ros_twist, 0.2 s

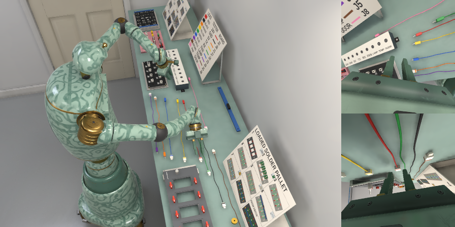R 556 -189 37, 0 -73 -68, 100 0 0, 26. L 491 309 170, 31 18 -93, -53 -78 -33, 22. Base. Camera 287 -1191 1448, 9 68 -73, 98 -18 -5

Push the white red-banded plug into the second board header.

right_twist: {linear: {x: -0.001, y: -0.020, z: -0.011}, angular: {x: 0.00, y: 0.00, z: 0.00}}
right_gripper: {position: 0.026}
left_twist: {linear: {x: 0.000, y: 0.000, z: 0.000}, angular: {x: 0.00, y: 0.00, z: 0.00}}
left_gripper: {position: 0.022}
cmd_vel: {linear: {x: 0.000, y: 0.000}, angular: {z: 0.00}}
